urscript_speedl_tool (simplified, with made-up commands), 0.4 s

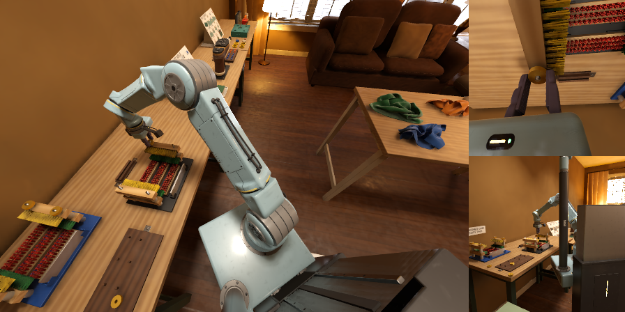R -380 523 449, 0 100 0, -5 0 -100, 27. Camera 1464, 0 81 59, 100 0 0

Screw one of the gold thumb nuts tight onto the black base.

speedl(in_tool([-0.024, -0.011, 0.000, 0.01, 0.00, 2.13]), a=5)
rq_move(252)
